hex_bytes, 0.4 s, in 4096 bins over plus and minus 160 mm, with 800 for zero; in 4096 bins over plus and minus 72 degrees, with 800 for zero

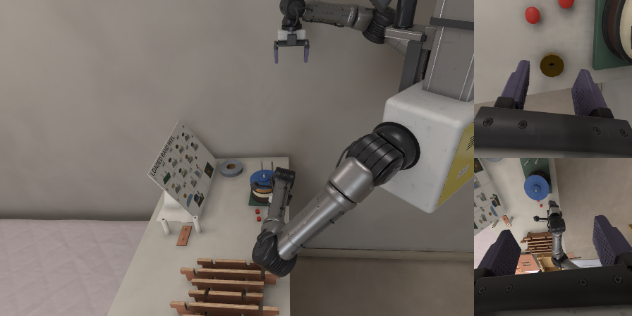R 150 413 1151, -5 100 -4, 99 5 -10, 94. L 46 927 908, -21 97 11, 46 0 89, 56. Base. Camera 987, -7 59 81, 99 12 0

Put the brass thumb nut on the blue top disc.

8008008008008008000007E17F296080B6B8801600800800800
